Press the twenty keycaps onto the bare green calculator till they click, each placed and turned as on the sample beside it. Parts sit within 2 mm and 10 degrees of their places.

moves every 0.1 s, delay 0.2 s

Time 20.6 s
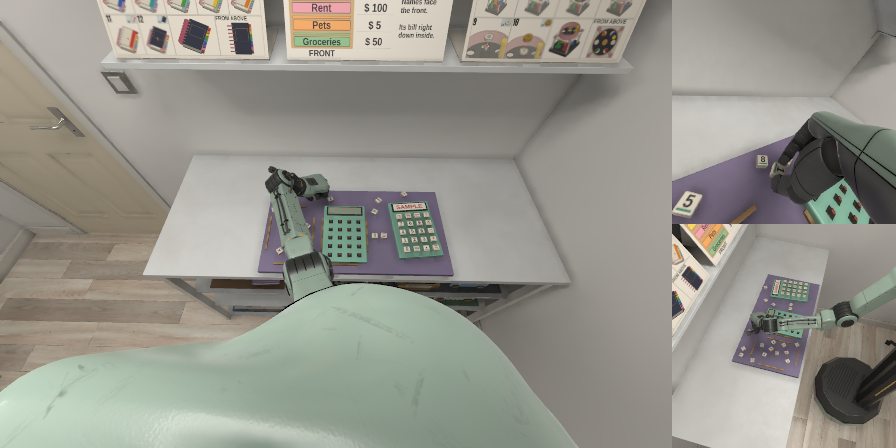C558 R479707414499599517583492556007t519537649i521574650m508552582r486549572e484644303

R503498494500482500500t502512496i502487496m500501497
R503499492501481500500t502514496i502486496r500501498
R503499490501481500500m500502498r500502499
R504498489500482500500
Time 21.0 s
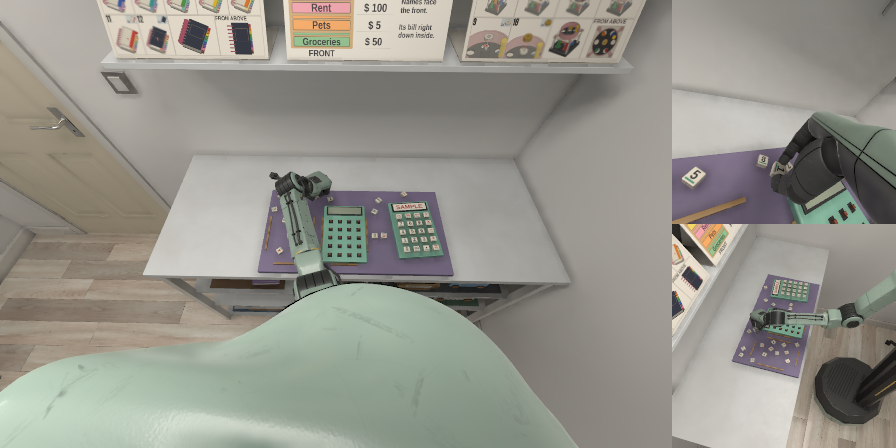C558 R479705412495599515567492574006t519538648i521574650m508552578r486550569e489650294

R504499488500482501500
R505499486500482501500
R506499484500482500500
R506499483500482500500
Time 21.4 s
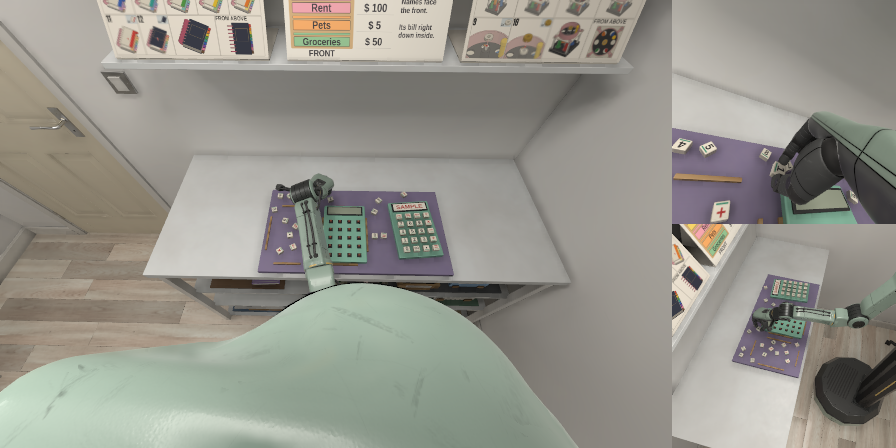C558 R481704407491599513540491591007t520538648i521574650m508554575r486552568e495655286

R506500482500482501500
R506500482500482501500
R506500481499482500500
R506500481499481500500
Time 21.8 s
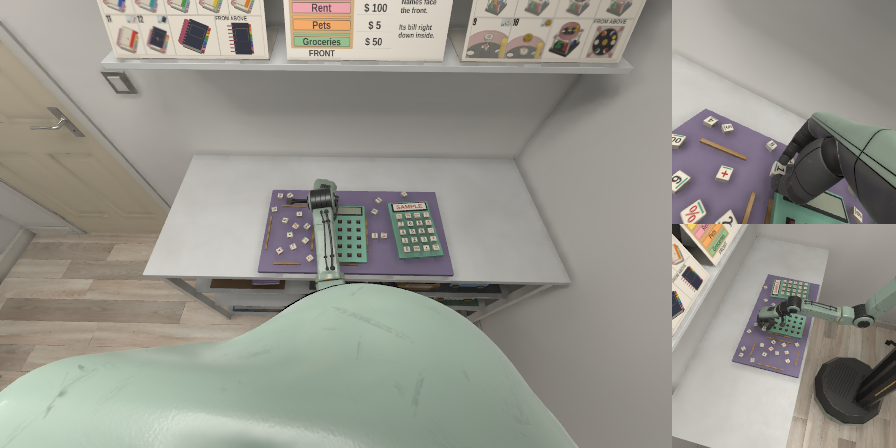C558 R483704400487599511513491599007t520538648i521574650m508554575r486552568e500658278

R506500481500481501500
R506500481500482501500
R507500481499482500500
R507500482499482500500
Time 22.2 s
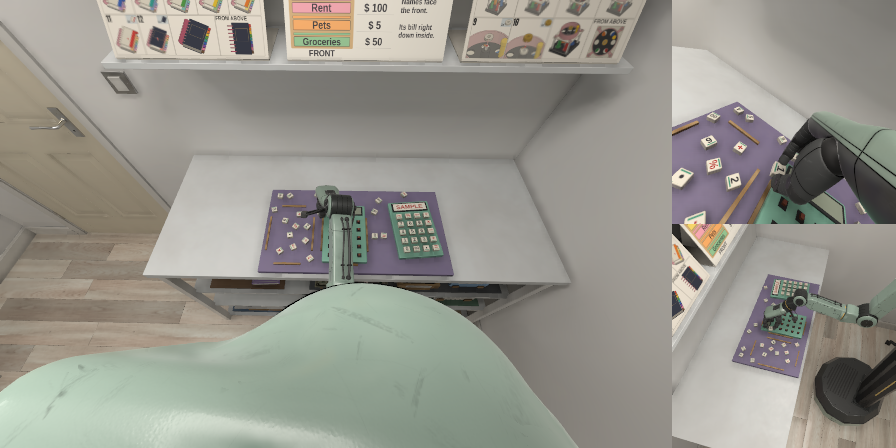C558 R485703391485599507485491598007t520538648i521574650m508554575r486552568e503660272

R506501482499481500500
R506501481499481500500
R506501481499482500500
R506501481499482500500
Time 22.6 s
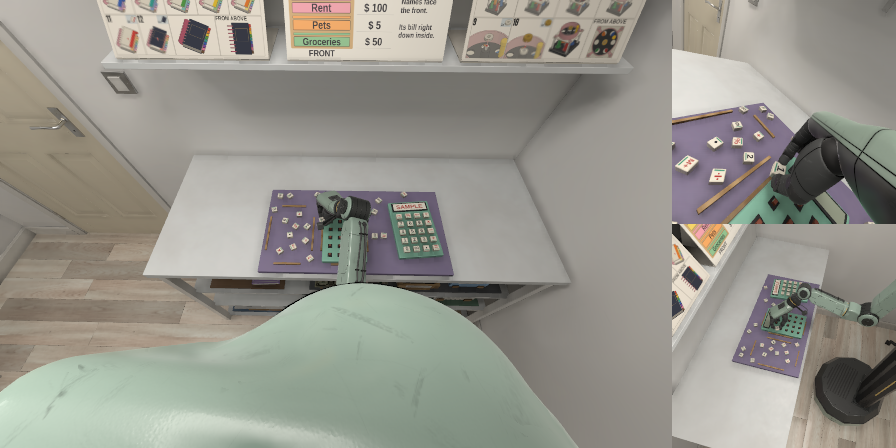C558 R488703382484599503458491590007t520538648i521574650m508554575r486552568e506660271

R505501482499481500500
R505501483499481500500
R505502484498482500500
R505502486498482500500
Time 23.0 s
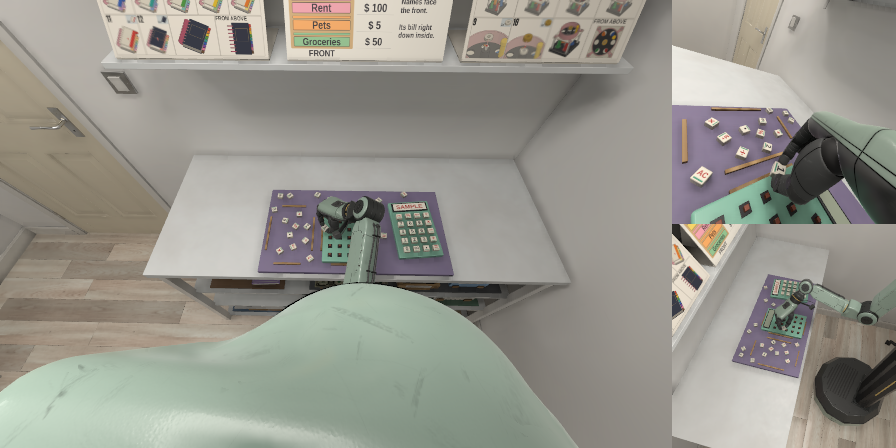C558 R490704374484599499435491575007t520538648i521574650m508554575r486552568e508660271

R504502488499482500500
R503502489499482500500
R503502490498481500500
R503502492498481500500
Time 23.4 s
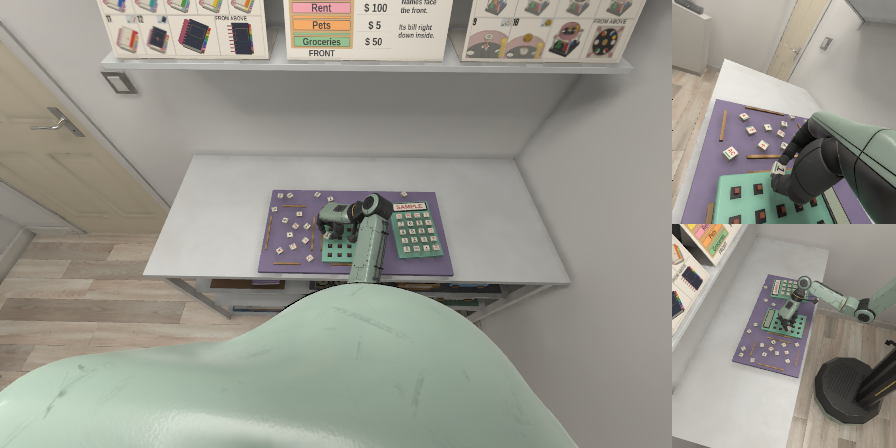C558 R492704367485599494416491554007t520538648i521574650m508554575r486552568e510659275

R502504495499482500500
R501506496499482499500
R500506497499482499500
R500504498500483500500
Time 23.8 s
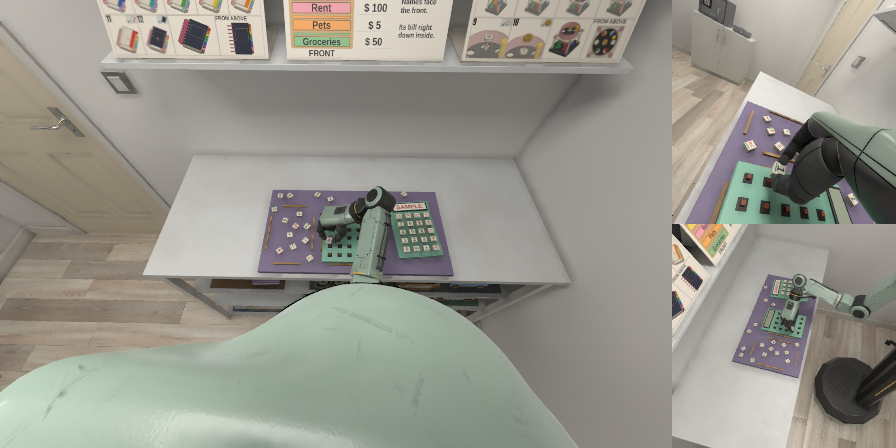C558 R494706363487599489405491528007t520538648i521574650m508554575r486552568e512656282

R500502499500489500500
hold
Rt501511497i502488497
Rt501506498i501493498r500500499
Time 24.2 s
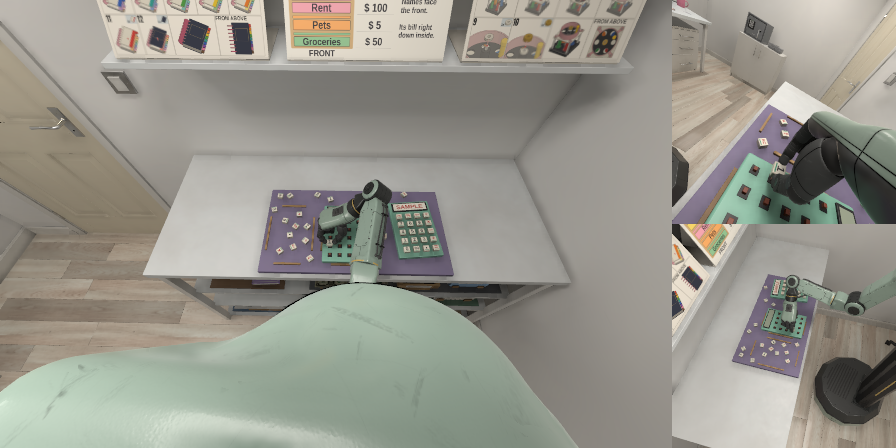C558 R494708362491599487401491505007t520538648i521574650m508554575r486552568e512653289

R500501500500501500500t501505499i501494499
R501505501500504500500i501494498m500500501r500499500
R501509501500506500500
R501509500500505500500
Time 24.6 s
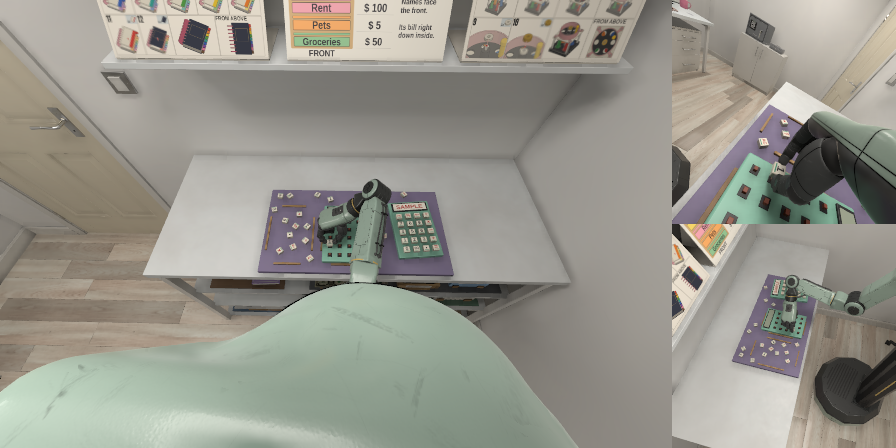C558 R494708362491599487401491506008t520538648i521574650m508554575r486552567e512653289

R500507500t500505499i500496499
Rt500502500i500499500
Rt500499500i500501500
R501499500
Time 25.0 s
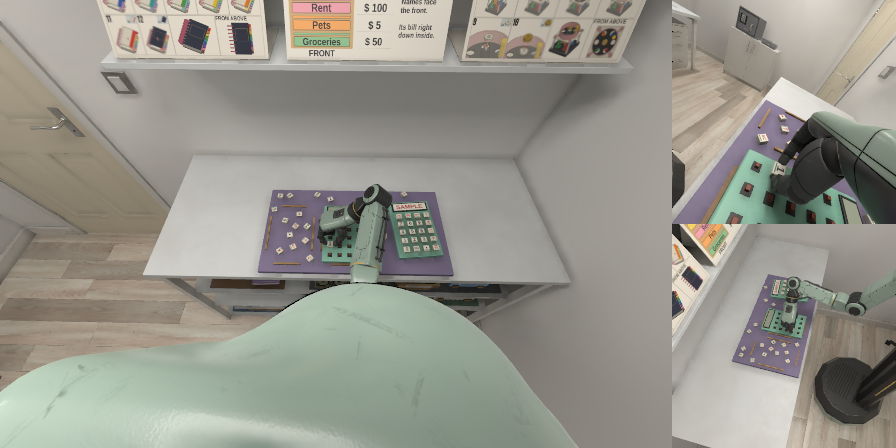C558 R494711363490599487401491512008t520537649i521574650m508554576r486551567e512654288

Rt500499500i500501500
R501498500t500499500i500501500
R501497500t500497500i499503500
R499491500t500494500i499506500m500499503r500499503
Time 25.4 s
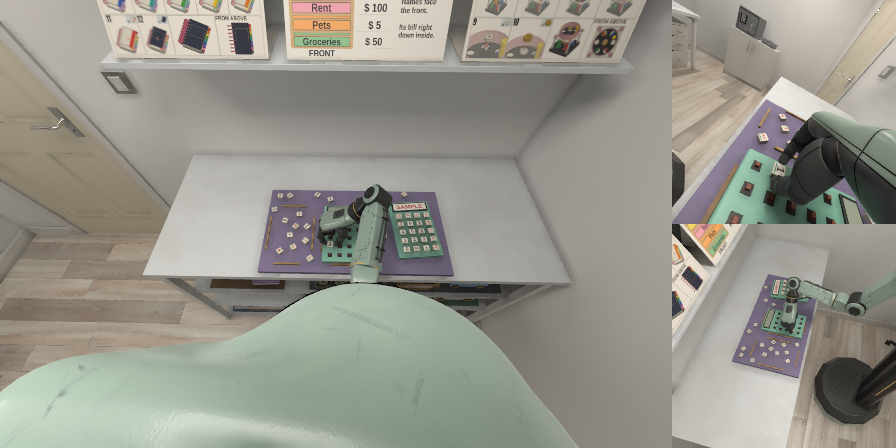C558 R494711362490599487401492512010t519536649i521576650m508554576r486551567e512654288

R495487500m500500505r500499506
R486492499m500498508r500499506
R479499497m500500505r500499507
R485506497m500499508r500499506
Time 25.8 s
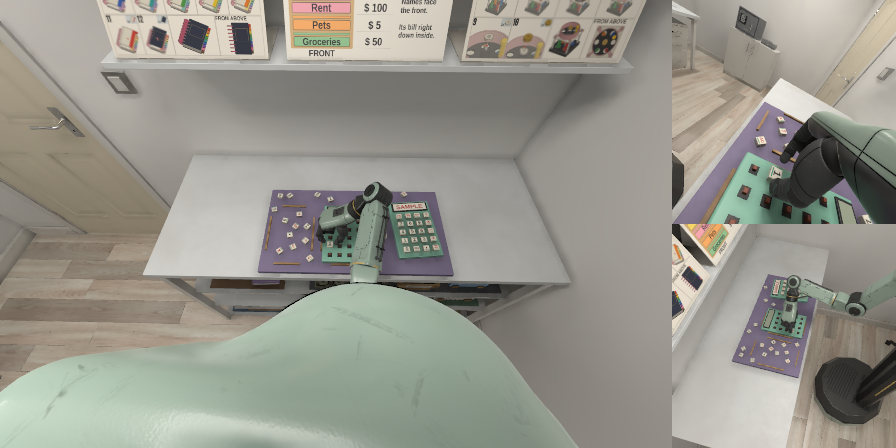C558 R493708363490599487401492512017t519531649i520581650m508554579r486550570e512654287

R495509499m500499504r500499505
R498503501m500499504
R497499501m499500502
R497503501r500500501
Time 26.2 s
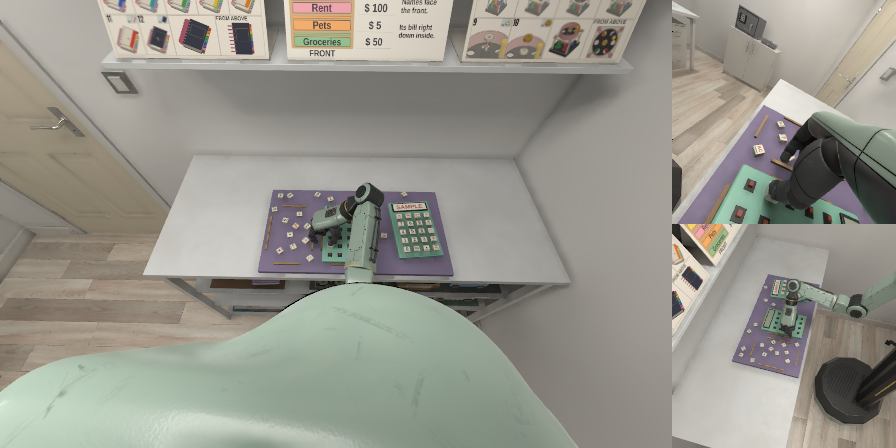C558 R488709362490599487401492512019t519530649i520582650m508553586r486549577e510655286

R498507500
R499508499
hold
hold
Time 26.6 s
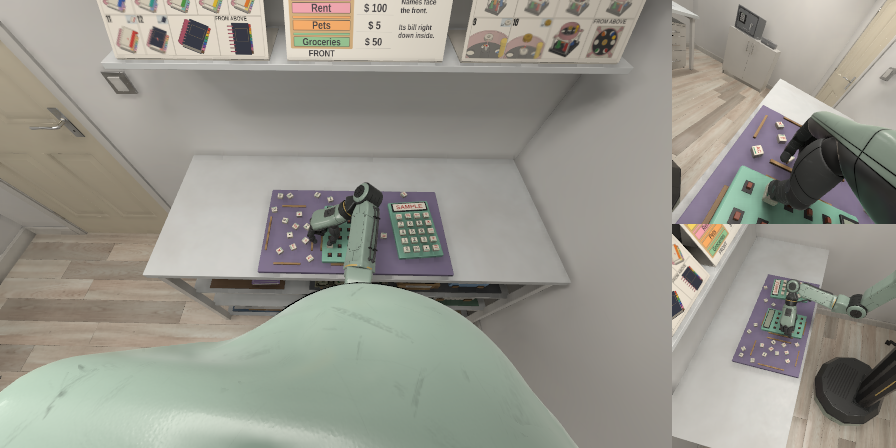C558 R487709362491599487401492512019t520529649i520582650m508552589r486549580e510655286

hold
R499499499
R499492500t498499500i499501500
R496489508503498501500
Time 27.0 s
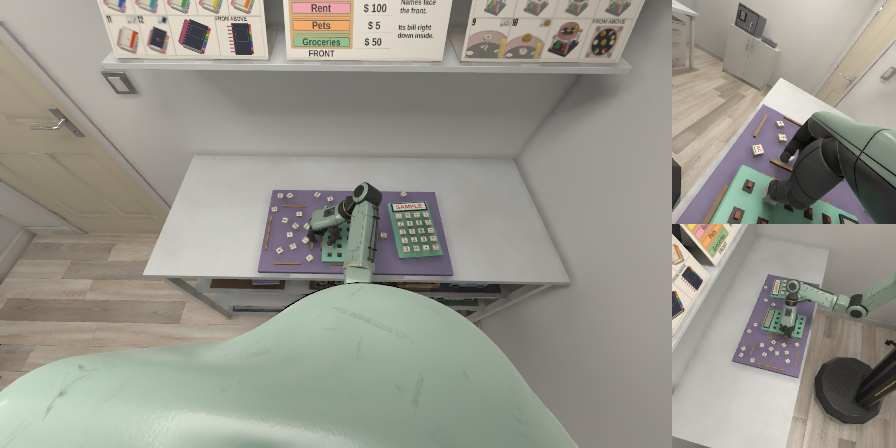C558 R487709363491599488401493512019t520529648i520582650m508552589r486549580e509655287

R491490517506496501500t500499500i500501500
R484493530507495500500
R478496541507495500500
R476498547507496500500
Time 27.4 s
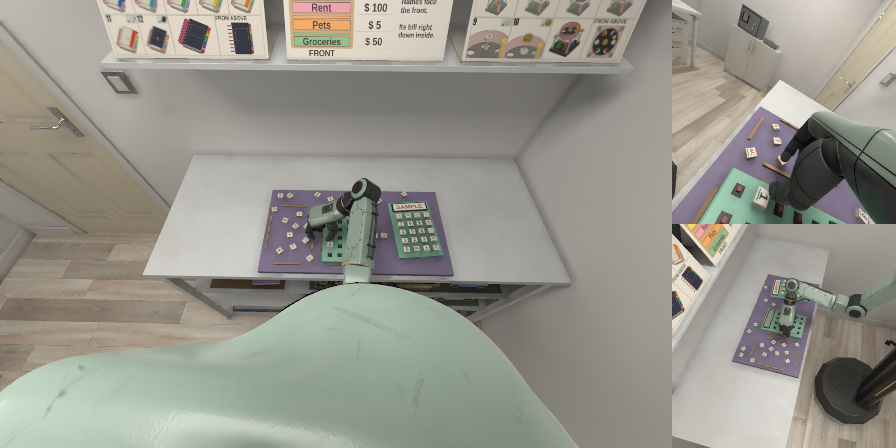C558 R485705366491599492401491509020t519529649i520583650m508552589r486549580e509654288

R476499546507496500500
R478500542508496500500
R480501539508496500500
R483507532507496500500
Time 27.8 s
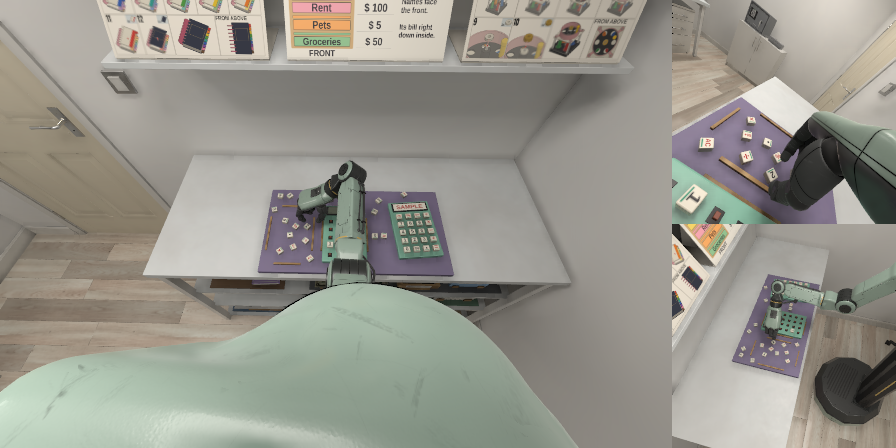C558 R475704385491600500400491501020t519528649i520584650m508552589r486549580e506644304

R488515524507497501500
R493518515507497501500
R497510507
hold
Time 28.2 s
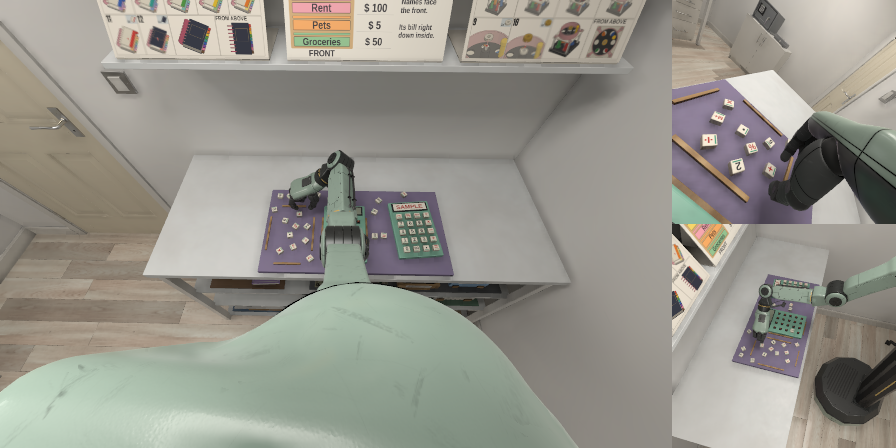C558 R467708400491599509401491494020t519528649i520584650m508552589r486549580e503632318

hold
hold
R494506495
R488512492t500501500i499499500
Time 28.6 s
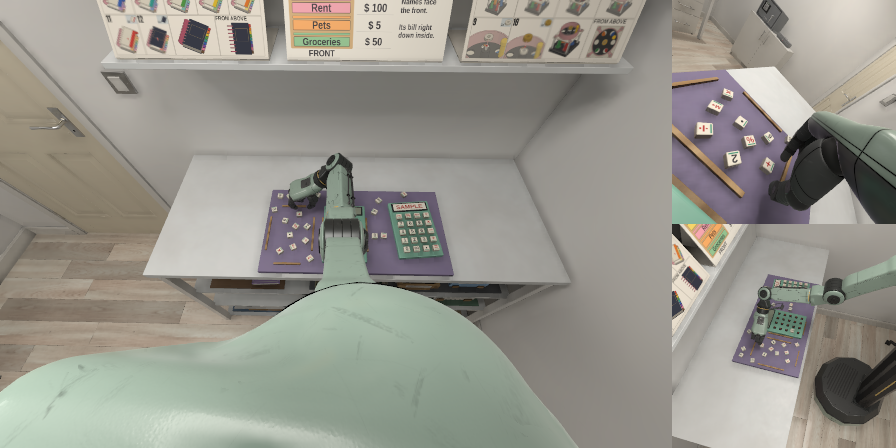C558 R466710402490599513401491492020t519528649i520584650m508552589r486549580e502631320

R489515493
R494514497501500500500t500502500i500498500
R498511499t500505500i500495500
R500508500t500508500i501492500
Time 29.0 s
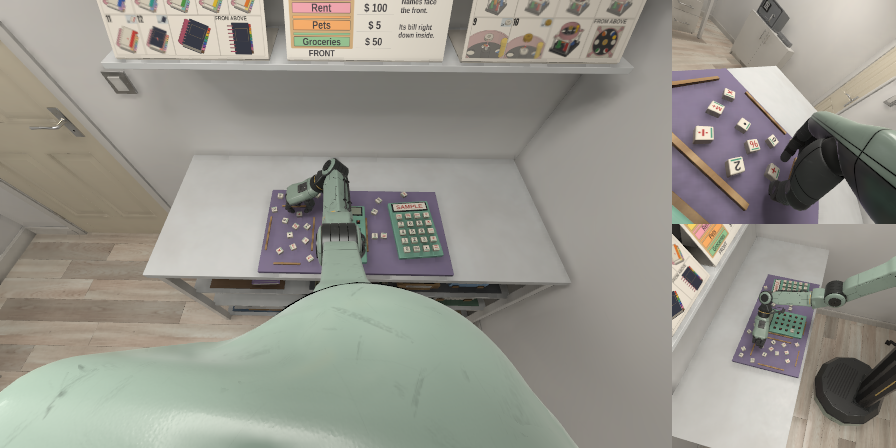C558 R463715400490599513401491492020t519529649i520583650m508552589r486549580e501632319

R501504500t500510500i501494500
Rt500504500i501494500
R499503500t500505500i501495500
R498502500t500503499i500497499
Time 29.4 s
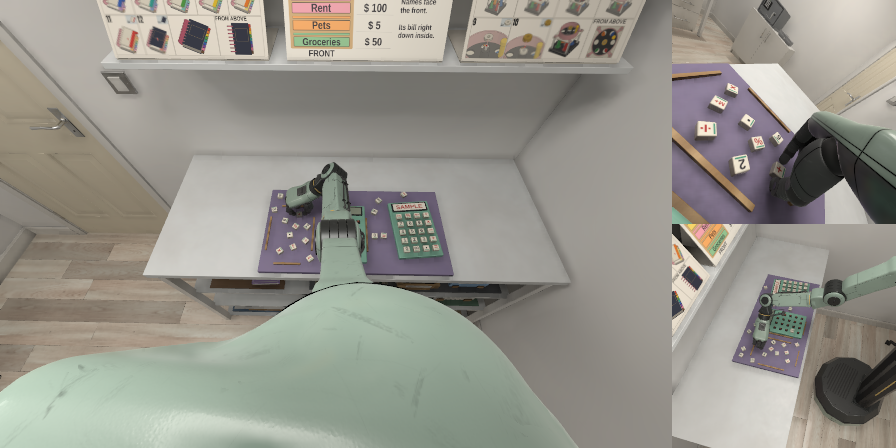C558 R462718400490599513401491492013t520533649i520578650m508552589r486549580e500631320

R499498500t501509498i501493498m500500498r500500498
R499492500t501516495i502489496m501500496r500500496
R500480500t501516495i502486495
R501472499500502500500t501510497i501490497m500500496r500500496
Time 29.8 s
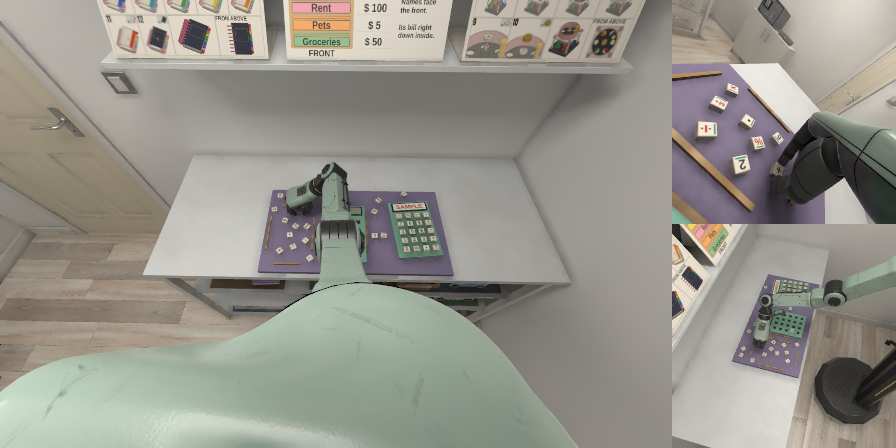C558 R462718400491599514401492492009t520535649i521574650m507552589r486549580e500631320

R501474499500508500500t501508498i501492498m500500496r500500497
R500483499500515500500t501510497i501490497m500500496r500500497
R501492498499518500500t501512497i501489497m500500496r500501497
R502497498499519501500t502513497i502487496m500500496r500501497
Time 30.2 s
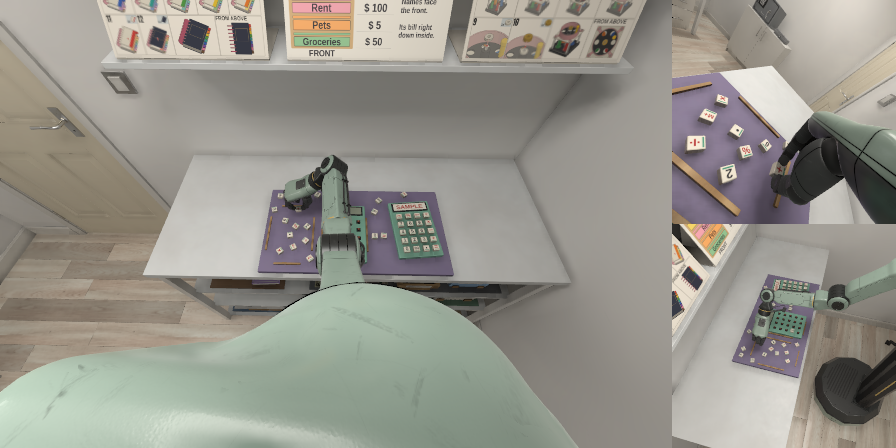C558 R462707400491599515400492497007t519537648i521574650m508552584r486549574e501638313

R504499497500519500500t502515496i503485495r500501497
R505499496501518500500m500500497r500501497
R506498495501518500500m500501497r500501497
R507499494500519500500
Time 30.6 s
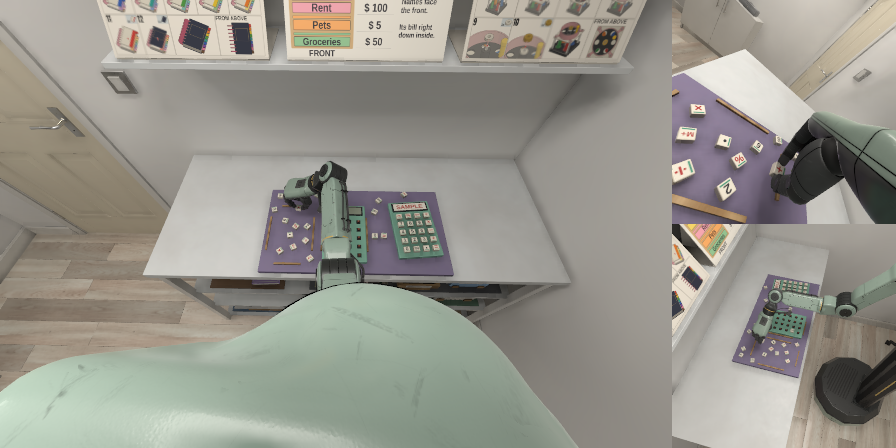C558 R463705399495599515403491522006t519538648i521574650m508553579r486550571e501647301

R508499494500518500500
R509499494500518500500
R510499493500518500500
R511499492501518499500
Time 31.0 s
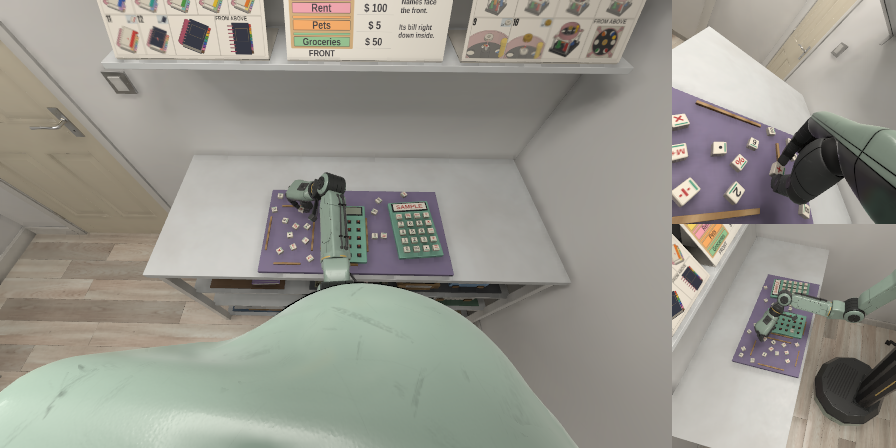C558 R467704396500599516415491551007t519538648i522573650m508554576r486551568e501653290

R513499491501519499500
R514499490500519500500
R515499490500518500500
R516500490500518499500
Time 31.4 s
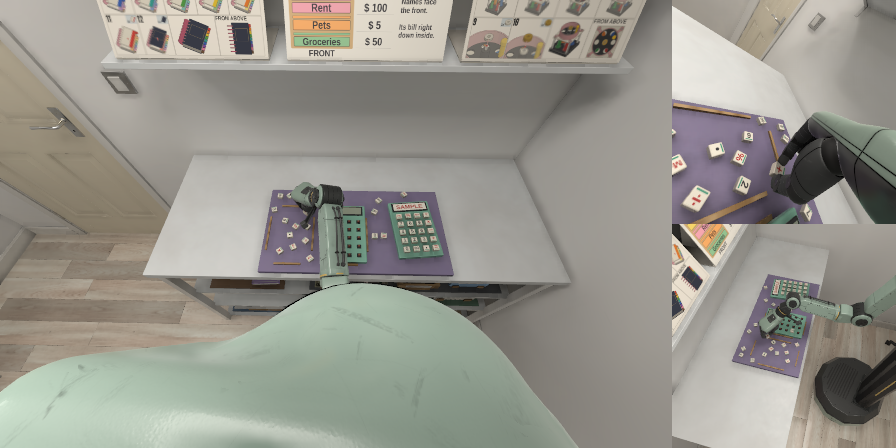C558 R472704393505599516433491573007t519538648i522573650m508554576r486551568e500658279

R516500489500518499500
R516500489500518500500
R516500489500518500500
R517500489500518499500
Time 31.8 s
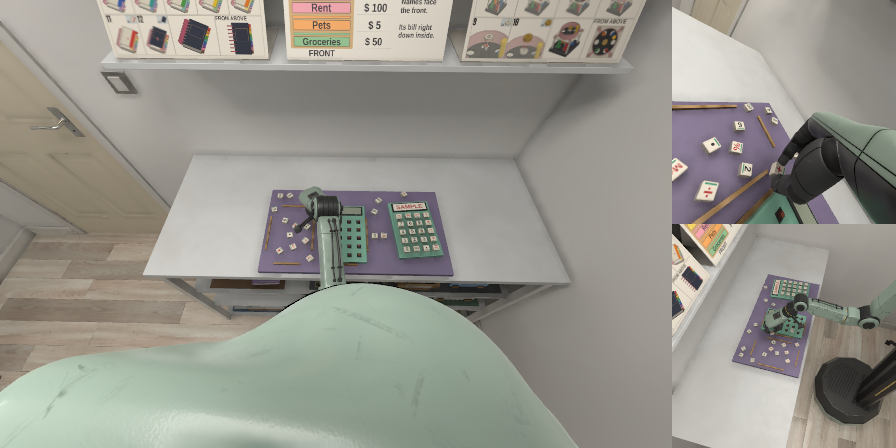C558 R479703388509599514456491589007t519538648i522573650m508554576r486551568e500661270

R517500489500518499500
R517500489500519499500
R516500489499519499500
R516500490500518500500
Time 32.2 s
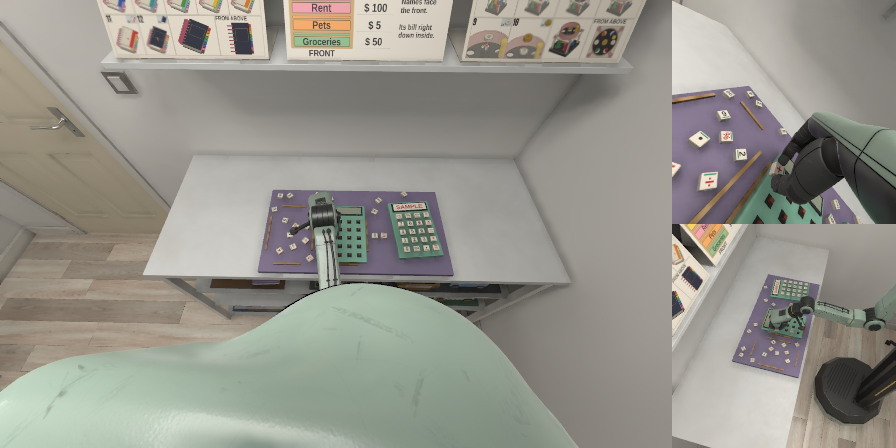C558 R487703383512599511483491598007t519538648i522573650m508554576r486551568e501662263

R517500490500518500500t503515496i501486496r500501499
R517501489499518499500
R517500489499518499500
R517500489500519499500
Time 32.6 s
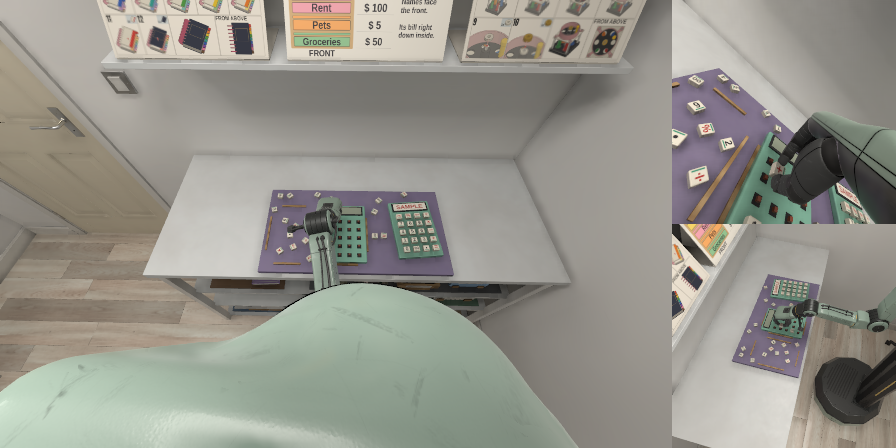C558 R495703378514599507511491599007t519538649i522573650m508554576r486551568e501663259

R517501489500519499500
R516501490499518500500
R516501490499518500500
R517501490499518499500
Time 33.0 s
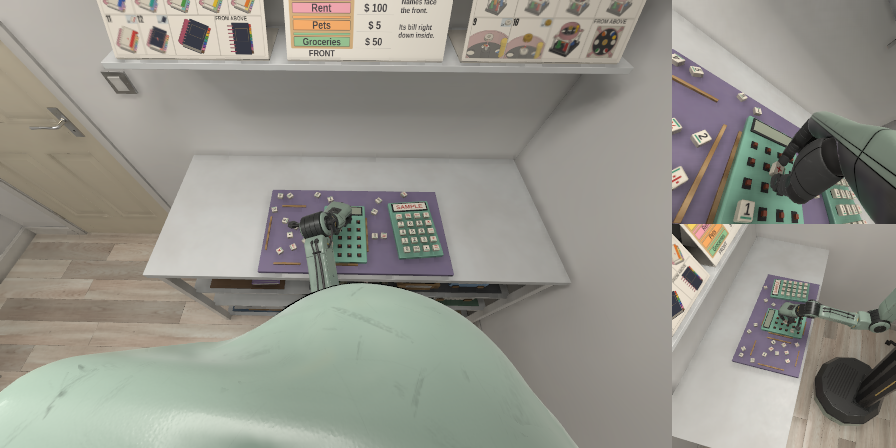C558 R501703374516599504536491593006t520538649i521574650m508553576r486552567e501663258

R516501490499518499500t501513496i502486495
R514501491499519499500
R513501492499519499500
R512501493499518500500t502515496
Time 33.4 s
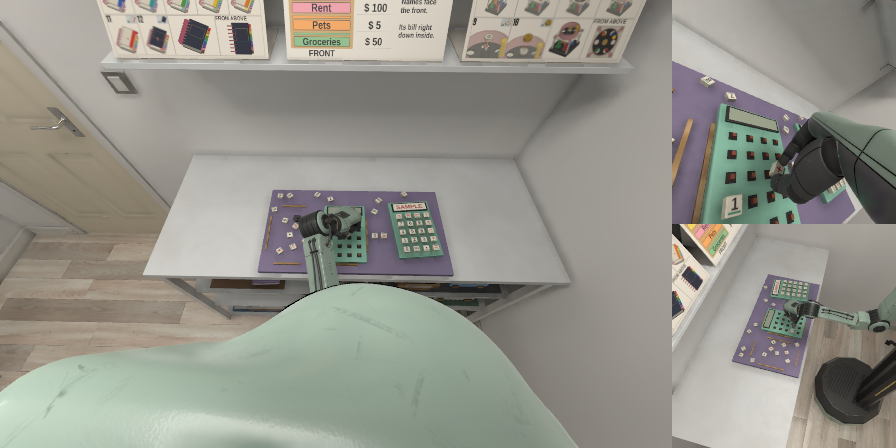C558 R510704368516599498563491577006t520538649i521574650m508553576r486552567e500663259

R512501494500518500500
R510501494500518499500
R509502494499518499500
R508501496499518500500
